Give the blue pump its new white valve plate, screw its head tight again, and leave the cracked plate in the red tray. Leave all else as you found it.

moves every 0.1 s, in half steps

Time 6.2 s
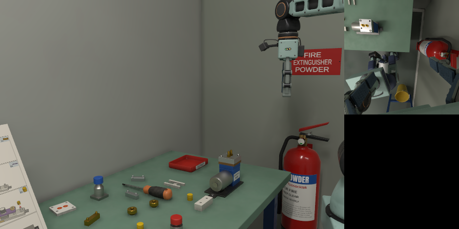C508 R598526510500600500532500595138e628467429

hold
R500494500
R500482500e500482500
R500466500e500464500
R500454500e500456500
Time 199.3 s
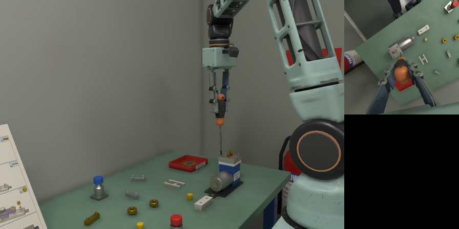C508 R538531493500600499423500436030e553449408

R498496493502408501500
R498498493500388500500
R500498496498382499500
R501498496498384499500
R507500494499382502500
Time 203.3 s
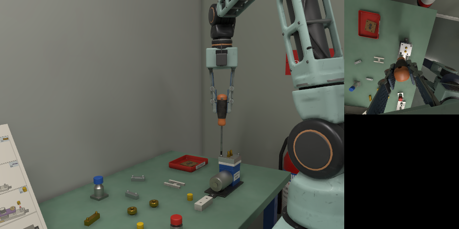C508 R539531491500600500596500471030e559448407

R494508500502602501500
R497508501501600503500
R496508505499602502500
R494508504500602500500
R494508504500602500500
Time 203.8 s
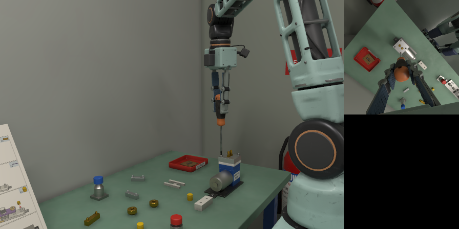C508 R538531491500600500533500405030e557448407

R497508503502602501500
R496508505502600501500
R497508507500600500500
R501508509499602502500
R502508505501602503500
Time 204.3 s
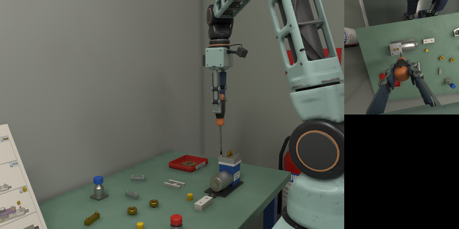C508 R538531493500600499443499418030e555449408

R500508504502594501500
R497508503501560498500
R499508504500522500500
hold
hold
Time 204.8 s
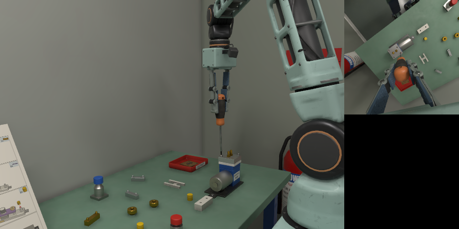C508 R538531493500600500418500443030e553449408

R500502500
R499496497502492501500
R500494496502452501500
R497496497500408500500
R499498497498388499500
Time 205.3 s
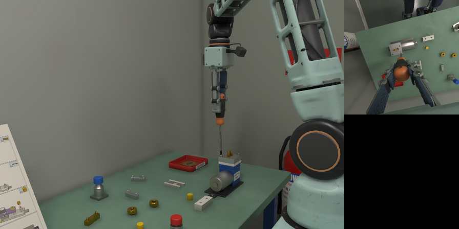C508 R537531492500600500453500412030e555449407

R500500496498384499500
R503500493500384500500
R505498493500384500500
R504498495500384500500
R505500498498384499500
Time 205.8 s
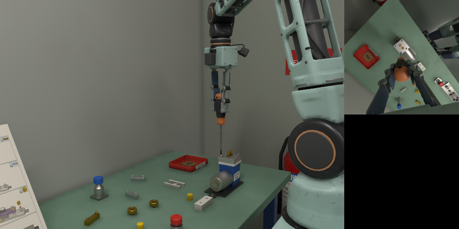C508 R538530491500600500548500412030e558448407

R504500500498382499500
R507500498500384500500
R507500498500382500500
R506500500500382500500
R505500504500384500500
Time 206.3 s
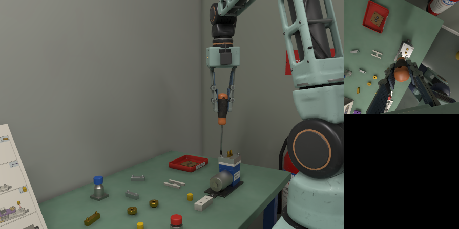C508 R540531491500600500599500516030e560448407

R507500505500384500500
R505500504500384500500
R502500505500382500500
R500500506501382498500
R498500506501384498500
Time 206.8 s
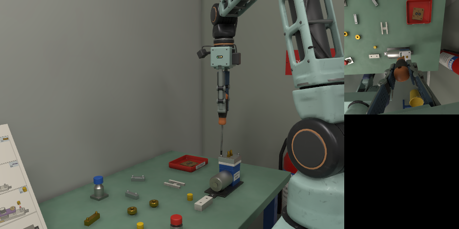C508 R541531492500600500541500591030e561448408

R499500508500382500500
R498500506500384500500
R496500505500382500500
R495500502500390500500
R497502501500434500500
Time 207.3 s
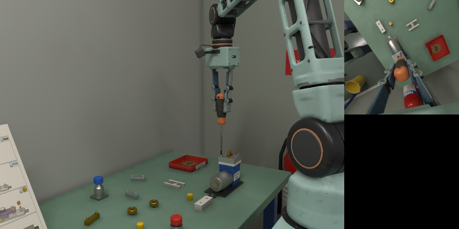C508 R540531494500600500438500578030e562449410

R499506502500476500500
hold
hold
R502508501500544500500
R503510499500586500500
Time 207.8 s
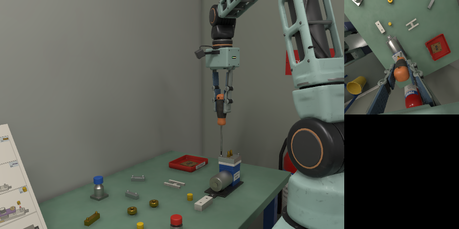C508 R540531494500600500446500584031e561449410

R503510497500598500500
R503510497500600500500
R501510496500602500500
R501510496500602500500
R500510496500600500500
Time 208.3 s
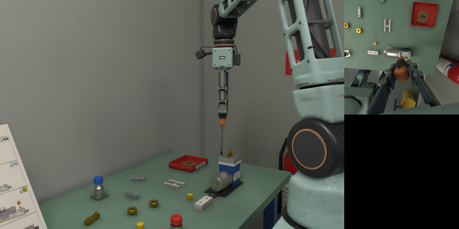C508 R541531492500600500528500596030e561448409

R500508496500600500500
R498508495500600500500
R497508497500602500500
R495508496500602500500
R494508498500602500500
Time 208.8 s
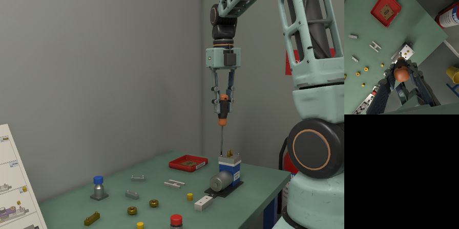C508 R540531491500600500597500525030e560448407

R494508498500600500500
R494508500500600500500
R494508498502602501500
R494508500502602501500
R494508504500602500500
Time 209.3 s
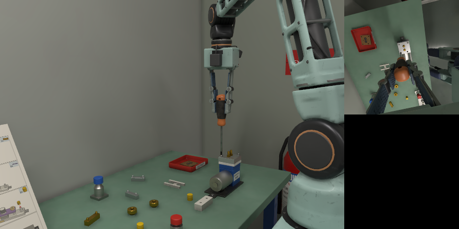C508 R539531490500600500578500438030e559448407

R492508503500602500500
R495508502502602501500
R497508503502600501500
R499508504501602503500
R499508508499602502500
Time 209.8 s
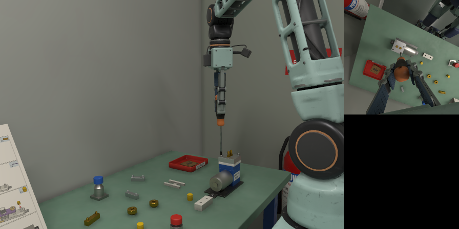C508 R538531491500600500495500400030e556448407

R497508507500602500500
R498508506500600500500
R500508504502602501500
R500508504502594501500
R500508504500560500500
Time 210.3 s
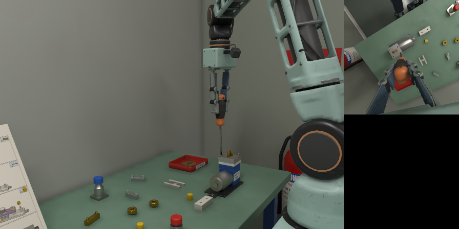C508 R538531493500600500423500436030e554449408

R499508502500522500500
hold
hold
R499502502
R499496502500494500500
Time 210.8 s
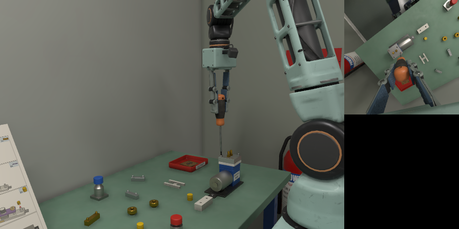C508 R538531493500600499418500443030e553449408

R498494499500452500500
R498496493502408501500
R498498493500388500500
R501498492500382500500
R501500496498382499500
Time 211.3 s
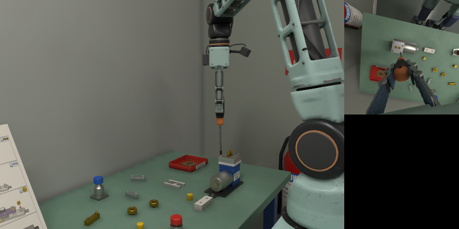C508 R538531492500600500494500400030e556448407

R504500495498384499500
R504500495500382500500
R504500495500384500500
R508500497500382500500
R506500500498382499500
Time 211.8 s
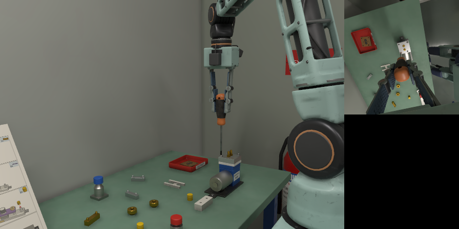C508 R539531491500600500587500451030e559448406

R506500502498382499500
R506500500500384500500
R506500502500384500500
R507498505500382500500
R504500506500382500500
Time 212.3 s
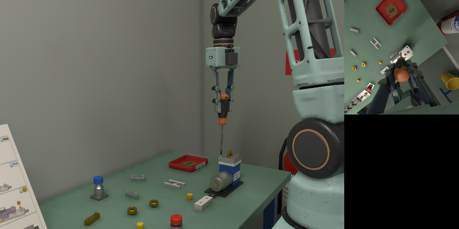C508 R541531491500600500583500556030e560448407

R504500506500384500500
R502500507500384500500
R500500506500382500500
R496500505501382498500
R496498505501382498500
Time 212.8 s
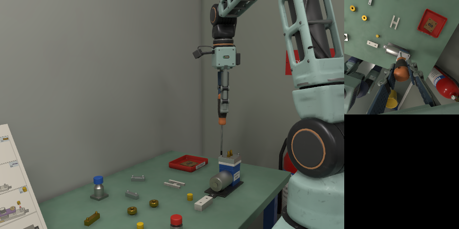C508 R541531493500600500499500600030e561448409

R496500505500382500500
R498502506499392502500
R495504502500430500500
R496504500
R498504499
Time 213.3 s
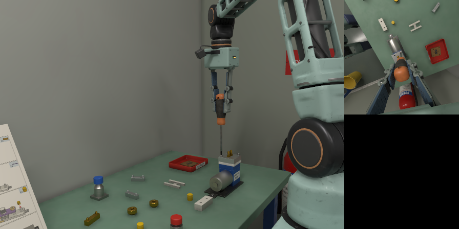C508 R539531494501600500430501572030e561449410

hold
hold
R504508500501542503500
R507510498501582503500
R503510499500598500500
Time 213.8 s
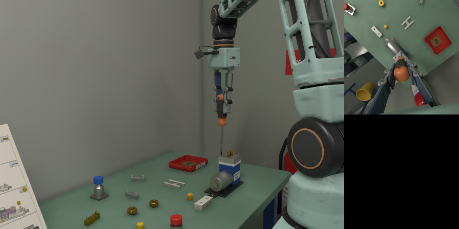C508 R541531493499600500463500593030e562448410

R500510496501600498500
R501510496500602500500
R501510498500600500500
R499510497500600500500
R500508496500600500500
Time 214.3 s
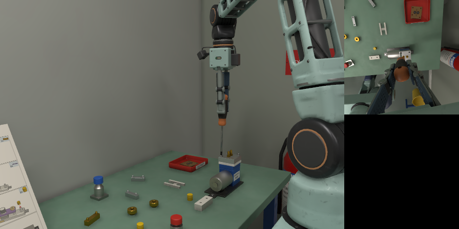C508 R541531492501600500553500585030e560448409

R498508493502600501500
R498508495502600501500
R494508498500600500500
R498508499499602502500
R498508499499600502500
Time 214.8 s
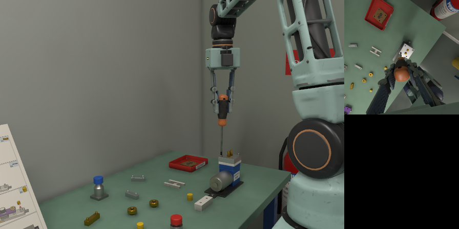C508 R540531491500600500599500517030e560448407

R494508498502602501500
R494508500500602500500
R493508502500598500500
R492508503500600500500
R496508500502600501500
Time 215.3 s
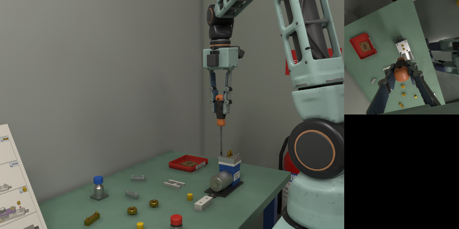C508 R538532491501600500572499431030e558448407

R495508502502602501500
R499508504501602503500
R497508507499600502500
R495508507500602500500
R499508504502602501500
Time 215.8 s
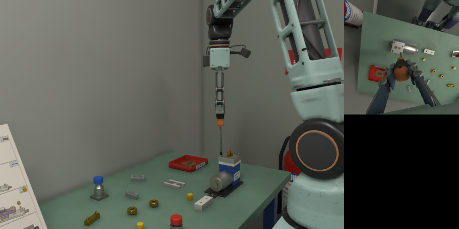C508 R538532492501600499477500403030e555449408

R499508504502600501500
R500508506502602501500
R499508508500596500500
R500508506500558500500
R500508500502522501500
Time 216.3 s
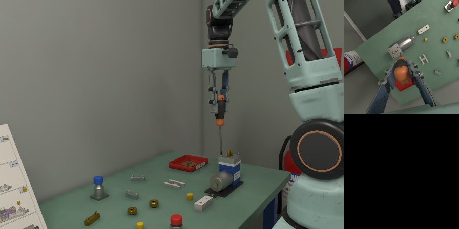C508 R538532493501600499419500442030e553450409

hold
hold
R499502502
R501496503499492502500
R498494499500452500500
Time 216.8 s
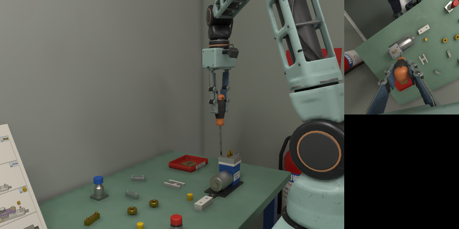C508 R538532493500600500420500440030e553449408

R498494495500408500500
R501498492500388500500
R505500493499384502500
R503500493500384500500
R504500495500382500500
